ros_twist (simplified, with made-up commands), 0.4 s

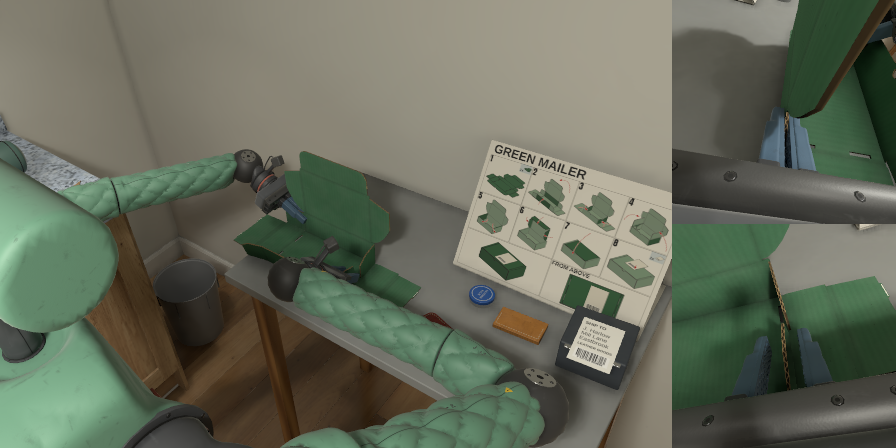R 720 118 48, 82 -2 -58, -2 -100 0, 28. L 826 338 47, -2 -91 -42, -100 2 0, 3. Base. Camera -44 -540 1007, 58 52 -63, 62 -78 -7

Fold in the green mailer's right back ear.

right_twist: {linear: {x: 0.060, y: 0.000, z: -0.023}, angular: {x: -0.01, y: 0.00, z: 0.01}}
right_gripper: {position: 0.028}
left_twist: {linear: {x: 0.000, y: 0.000, z: 0.000}, angular: {x: 0.00, y: 0.00, z: 0.00}}
left_gripper: {position: 0.000}
cmd_vel: {linear: {x: 0.000, y: 0.000}, angular: {z: 0.000}}
